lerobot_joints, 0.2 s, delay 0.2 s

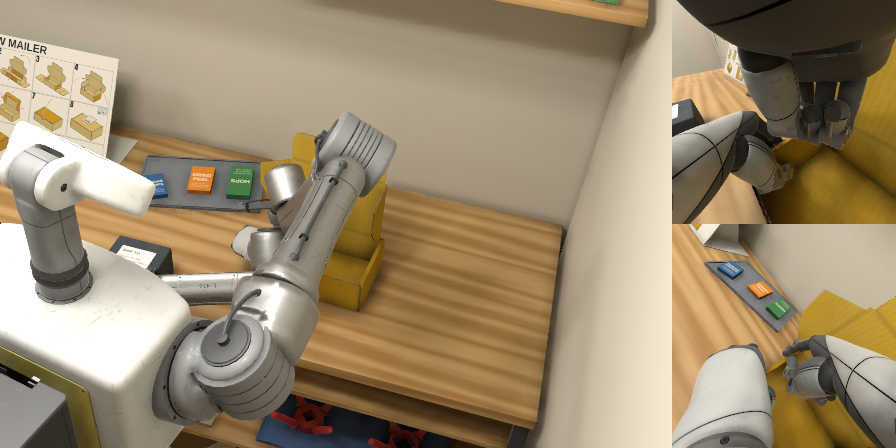R joints 105 18 -137 88 47 -19 102, 688 44 888, -6 -11 -99, 85 51 -11, 0, tips 27 85 102, 33 122 129, 5 44 70, -11 41 63. L joints 38 9 -54 81 -10 -104 141, 680 74 834, 48 -10 -87, -20 -98 0, 6, tips 18 -46 131, 24 -71 136, 6 -66 135, -11 -60 130. Torso joints 767. Base. Camera -460 -587 2111, 68 30 -67, 45 -89 6
{"right_j1.pos": 104.8, "right_j2.pos": 18.2, "right_j3.pos": -136.9, "right_j4.pos": 88.0, "right_j5.pos": 46.7, "right_j6.pos": -18.6, "right_j7.pos": 102.3, "right_grip.pos": 0, "right_thumb_x.pos": 27.2, "right_thumb_y.pos": 85.5, "right_thumb_z.pos": 101.8, "right_index_x.pos": 33.3, "right_index_y.pos": 122.0, "right_index_z.pos": 129.5, "right_middle_x.pos": 5.3, "right_middle_y.pos": 43.7, "right_middle_z.pos": 70.2, "right_ring_x.pos": -10.9, "right_ring_y.pos": 40.7, "right_ring_z.pos": 63.4, "left_j1.pos": 37.6, "left_j2.pos": 8.8, "left_j3.pos": -53.8, "left_j4.pos": 80.7, "left_j5.pos": -10.4, "left_j6.pos": -104.2, "left_j7.pos": 141.5, "left_grip.pos": 6, "left_thumb_x.pos": 18.1, "left_thumb_y.pos": -46.3, "left_thumb_z.pos": 131.4, "left_index_x.pos": 24.2, "left_index_y.pos": -70.6, "left_index_z.pos": 135.8, "left_middle_x.pos": 6.3, "left_middle_y.pos": -66.2, "left_middle_z.pos": 135.0, "left_ring_x.pos": -10.9, "left_ring_y.pos": -60.5, "left_ring_z.pos": 129.9, "t1.pos": 767.2, "forward.pos": 0.0, "left.pos": 0.0, "turn_left.pos": 0.0}

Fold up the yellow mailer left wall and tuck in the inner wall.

{"right_j1.pos": 110.4, "right_j2.pos": 12.4, "right_j3.pos": -143.3, "right_j4.pos": 87.2, "right_j5.pos": 61.9, "right_j6.pos": -13.7, "right_j7.pos": 95.8, "right_grip.pos": 0, "right_thumb_x.pos": 27.5, "right_thumb_y.pos": 85.3, "right_thumb_z.pos": 102.6, "right_index_x.pos": 28.8, "right_index_y.pos": 115.7, "right_index_z.pos": 132.4, "right_middle_x.pos": 5.7, "right_middle_y.pos": 42.8, "right_middle_z.pos": 69.9, "right_ring_x.pos": -10.8, "right_ring_y.pos": 40.7, "right_ring_z.pos": 63.6, "left_j1.pos": 37.4, "left_j2.pos": 8.9, "left_j3.pos": -53.7, "left_j4.pos": 80.8, "left_j5.pos": -10.3, "left_j6.pos": -104.0, "left_j7.pos": 141.5, "left_grip.pos": 0, "left_thumb_x.pos": 23.1, "left_thumb_y.pos": -53.1, "left_thumb_z.pos": 129.0, "left_index_x.pos": 24.0, "left_index_y.pos": -64.7, "left_index_z.pos": 134.7, "left_middle_x.pos": 6.2, "left_middle_y.pos": -63.9, "left_middle_z.pos": 134.4, "left_ring_x.pos": -10.9, "left_ring_y.pos": -58.8, "left_ring_z.pos": 129.3, "t1.pos": 767.0, "forward.pos": 0.0, "left.pos": 0.1, "turn_left.pos": 0.0}
